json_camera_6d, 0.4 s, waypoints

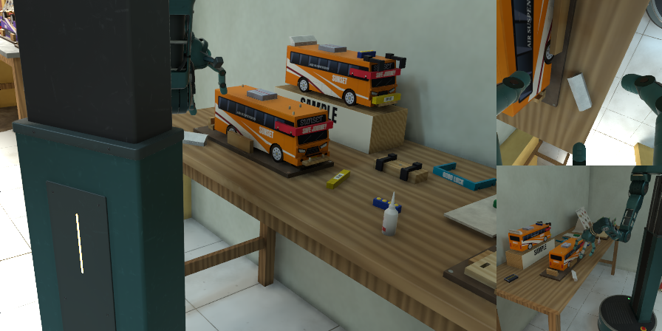R -131 -181 1382, 9 79 61, -93 29 -24, 118, tips 0 -70 152, 54 31 154, -60 35 153. Base. Camera 481, 3 -93 -36
{"arm": {"position": [-0.131, -0.181, 1.382], "rotation": [0.367, 0.538, -0.759, -0.925, 0.293, -0.240], "gripper": 0.118, "thumb": [0.000, -0.070, 0.152], "index": [0.054, 0.031, 0.154], "middle": [-0.060, 0.035, 0.153]}, "base": [0.000, 0.000, 0.000]}

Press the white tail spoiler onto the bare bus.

{"arm": {"position": [0.024, -0.223, 1.371], "rotation": [0.581, 0.318, -0.749, -0.814, 0.208, -0.543], "gripper": 0.148, "thumb": [0.000, -0.085, 0.152], "index": [0.073, 0.042, 0.153], "middle": [-0.073, 0.042, 0.153]}, "base": [0.000, 0.000, 0.000]}
